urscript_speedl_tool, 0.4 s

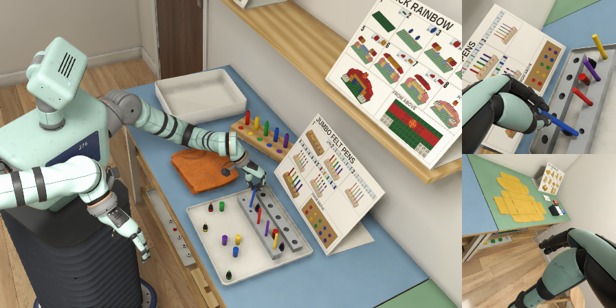R -189 877 640, 0 100 0, 81 0 -58, 81, tips 13 -10 103, 18 89 104, 3 90 105. L 132 1134 1077, 0 100 0, -100 0 8, 0, tips 11 -34 104, 18 -50 106, 3 -43 103. Base. Camera 2064, 3 67 74, 100 -5 0

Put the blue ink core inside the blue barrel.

speedl(in_tool([0.000, 0.000, 0.000, 0.00, 0.00, 0.00]), a=5) # right
rq_move(0) # right
set_thumb([0.000, 0.000, 0.000]) # right
set_index([0.000, 0.000, 0.000]) # right
set_middle([0.000, 0.000, 0.000]) # right
speedl(in_tool([-0.050, -0.011, -0.049, 0.02, 0.01, -0.04]), a=5) # left
rq_move(255) # left
set_thumb([0.000, 0.000, 0.000]) # left
set_index([0.000, 0.000, 0.000]) # left
set_middle([0.000, 0.000, 0.000]) # left
set_base([0.000, 0.000, 0.000])
